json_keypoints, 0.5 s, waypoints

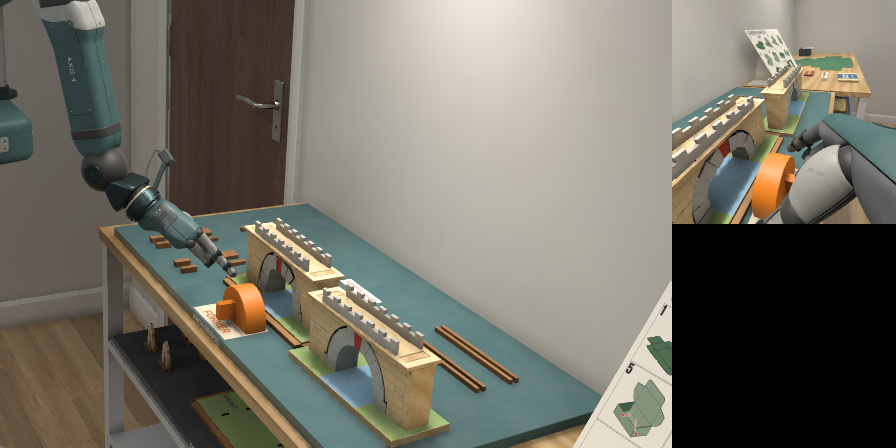R 469 411 116, 2 69 -72, 100 -2 0, 72, tips 15 -12 123, 15 105 124, 6 43 74. Base. Camera 1804 -208 732, -79 50 -35, 51 86 7
{"arm": {"points": [466.8, 327.2, 201.8, 422.7, 411.5, 115.5, 514.5, 409.6, 115.6], "thumb": [14.9, -12.5, 122.9], "index": [15.4, 105.4, 123.8], "middle": [6.3, 43.3, 74.5]}, "base": [0.0, 0.0, 0.000]}

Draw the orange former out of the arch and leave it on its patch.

{"arm": {"points": [494.7, 345.5, 202.1, 457.3, 429.5, 115.4, 536.4, 427.7, 115.7], "thumb": [14.9, -0.5, 124.9], "index": [15.4, 94.4, 125.8], "middle": [6.4, 43.2, 75.2]}, "base": [-0.4, 0.0, 0.000]}
